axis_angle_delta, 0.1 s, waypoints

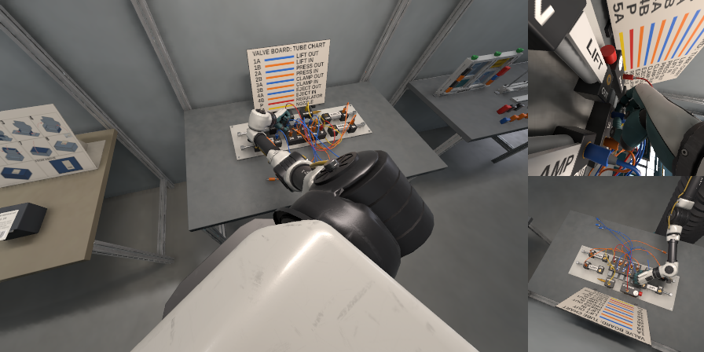R 407 -597 52, -59 -49 -64, 63 -77 1, 1, tips 14 35 105, 18 58 108, 7 45 62, -10 43 56, -22 41 51. Base. Head -45 60. Camera 37 -47 695, 35 -35 -87, -71 -71 0

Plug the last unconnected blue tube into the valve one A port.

position: 0.1 0.0 0.3; rotation: 0.54 0.79 -0.29 0.7; gripper: 0.2; thumb: 0.3 -0.4 0.2; index: 0.0 0.4 -0.1; middle: -0.1 -0.2 0.8; ring: 0.1 -0.3 0.5; little: 0.0 -0.2 0.6
base: 0.1 0.0 -0.1
head: 0.3 -0.1
